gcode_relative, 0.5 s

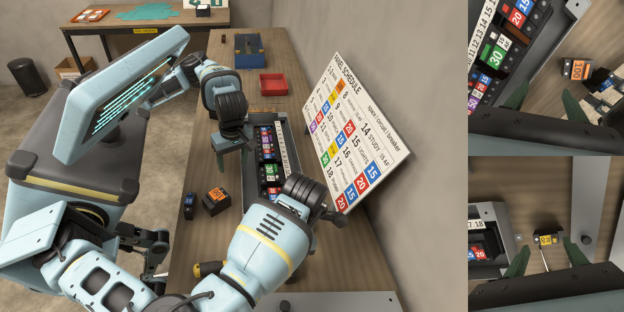R 560 -279 959, 1 1 -100, 1 -100 -1, 65. L 461 7 984, 0 1 -100, -96 -28 0, 65. Base. Camera 393 -580 1565, 9 73 -68, 99 -15 -2

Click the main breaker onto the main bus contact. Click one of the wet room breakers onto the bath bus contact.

T1 G91 G1 X-0.4 Y-3.5 Z-1.3 A-0.2 B0.3 C-1.8 S65.1
T2 G91 G1 X-54.2 Y-55.5 Z-28.6 A-0.1 B-0.3 C10.4 S65.3
